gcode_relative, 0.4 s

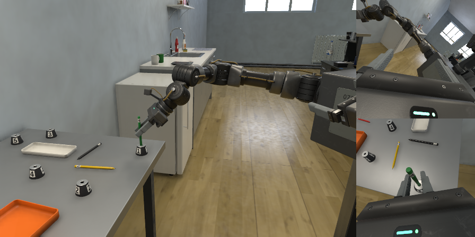R 745 -446 94, 71 -21 -68, -27 -96 1, 26. L 420 77 324, -28 -96 -7, -88 23 41, 110. Base. Camera 1007 449 486, -41 -85 -35, -90 43 0

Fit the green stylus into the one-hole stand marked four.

T1 G91 G1 X5.4 Y-1.6 Z-5.6
